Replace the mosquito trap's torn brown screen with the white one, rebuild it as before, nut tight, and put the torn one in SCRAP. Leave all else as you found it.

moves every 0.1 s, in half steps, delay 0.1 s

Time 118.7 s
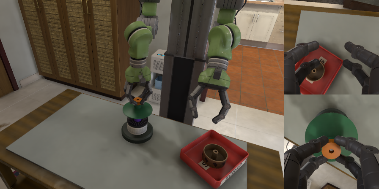C532 R496607409500600500403500476009t519488645i518512646m482513645r482486645e504557485 L549593367479582447407499536043t518530647i518471647m482470646r482529646e587579463

R500502503500592500500
R500502503500614500500
R500502503500616500500
R500502503500616500500
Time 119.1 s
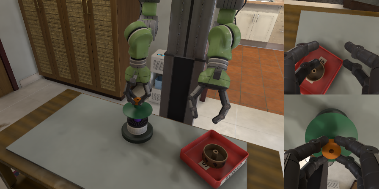C532 R496607409500600500404500528009t519487645i518512646m482514645r482486645e504559485 L549593367479582447407499536043t518530647i518471647m482470646r482529646e587579463

R500502503500616500500
R500502503500616500500
R500502503500614500500
R500502503500614500500
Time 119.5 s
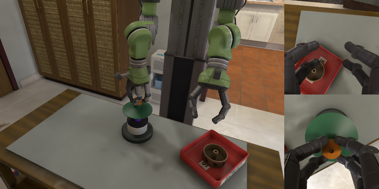C532 R496607409500600500456500590009t519488645i518512646m482514645r482486645e504564484 L549593367479582447407499536043t518530647i518471647m482470646r482529646e587579463

R500502500500616500500
R500502500500616500500e500508490
R500502503500616500500e499500494
R499502502500616500500e501498496
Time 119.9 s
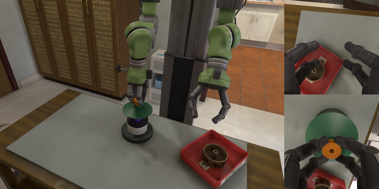C532 R496607409500600500537500593009t519488645i518513646m482514646r482486645e504568483 L549593367479582447407499536043t518530647i518471647m482470646r482529646e587579463

R500502500500614500500e501498496
R499502502500614500500e500494497 Le500490500
R499502502500616500500e498494496
R499502502500616500500e500494497 Le500496497
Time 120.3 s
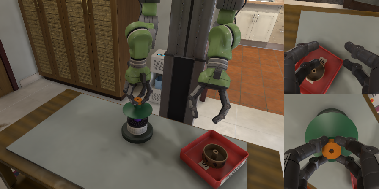C532 R496607409500600500594500535009t519488645i518513646m482514646r482486645e504568483 L549593367479582447407499536043t518530647i518471647m482470646r482529646e587579463

R499502502500616500500e501498496
R499502502500616500500e498498496
R499502502500616500500e498496496
R499502502499616502500e501496496
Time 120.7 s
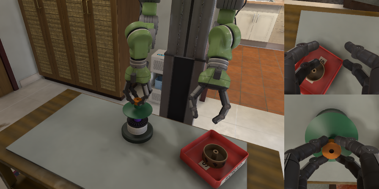C532 R496607409500600500589500454009t519488645i518513646m482514646r482486645e504568482 L549593367479582447407499536043t518530647i518471647m482470646r482529646e587579463

R499502502499616502500e501498496
R499502502500614500500e500496497
R499502502498614499500e500494497
R499502502500616500500e500496497
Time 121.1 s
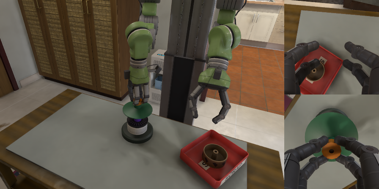C532 R496607409500600500526501403009t519488645i518512646m482514646r482486645e504568482 L549593367479582447407499536043t518530647i518471647m482470646r482529646e587579463

R499502502500616500500e501500496
R499502502500616500500
R498502503500608500500t499506497i500490496m500490496r500510496
R499502502500570500500t500502499i500497499m500497499r500503499
